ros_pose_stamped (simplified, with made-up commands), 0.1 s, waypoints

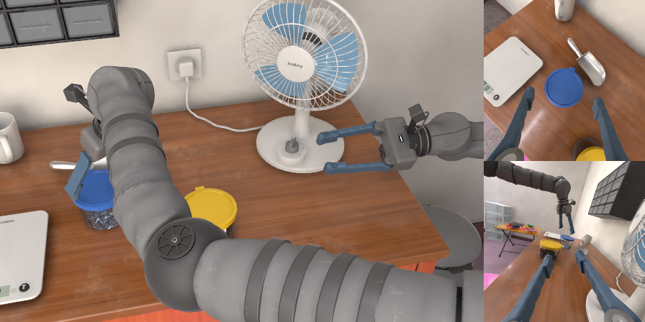R 531 -95 141, 60 80 -4, 74 -53 41, 48. L 796 245 140, 44 1 -90, 1 -100 0, 124. Camera 82 585 801, 54 -53 -65, -71 -71 -1
right_pose: {position: {x: 0.5307, y: -0.0949, z: 0.1407}, orientation: {x: -0.562, y: -0.452, z: -0.671, w: 0.174}}
right_gripper: {position: 0.0479}
left_pose: {position: {x: 0.7955, y: 0.2452, z: 0.1399}, orientation: {x: -0.974, y: -0.005, z: -0.227, w: 0.003}}
left_gripper: {position: 0.1237}

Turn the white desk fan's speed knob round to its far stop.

right_pose: {position: {x: 0.5510, y: -0.1201, z: 0.1087}, orientation: {x: -0.623, y: -0.317, z: -0.688, w: 0.193}}
left_pose: {position: {x: 0.7088, y: 0.2464, z: 0.1696}, orientation: {x: -0.974, y: -0.001, z: -0.225, w: 0.000}}
